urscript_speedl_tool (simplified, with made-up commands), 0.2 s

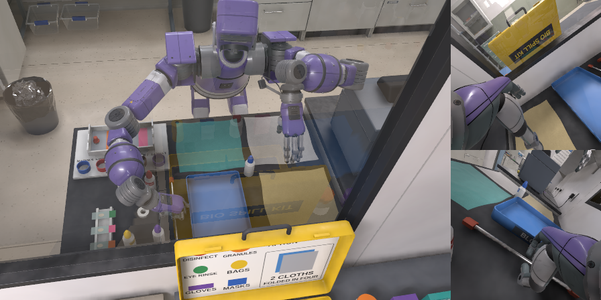R -116 1169 692, 7 100 1, 98 -7 16, 8, tips 18 31 106, 18 63 108, 6 43 74, -10 40 66. L 222 907 794, 0 100 0, -16 0 99, 96, tips 15 12 123, 21 -106 124, 4 -106 125, -13 -107 122. Base. Camera 1169, 4 76 64, 100 -5 0

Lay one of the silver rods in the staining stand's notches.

right: speedl(in_tool([0.001, -0.007, 0.001, -0.03, 0.00, 0.00]), a=5)
right: rq_move(234)
right: set_thumb([0.000, 0.000, 0.000])
right: set_index([0.000, 0.000, 0.000])
right: set_middle([0.000, 0.000, 0.000])
right: set_ring([0.000, 0.000, 0.000])
left: speedl(in_tool([0.000, 0.000, 0.000, 0.00, 0.00, 0.00]), a=5)
left: rq_move(0)
left: set_thumb([0.000, 0.000, 0.000])
left: set_index([0.000, 0.000, 0.000])
left: set_middle([0.000, 0.000, 0.000])
left: set_ring([0.000, 0.000, 0.000])
set_base([0.000, 0.000, 0.00])
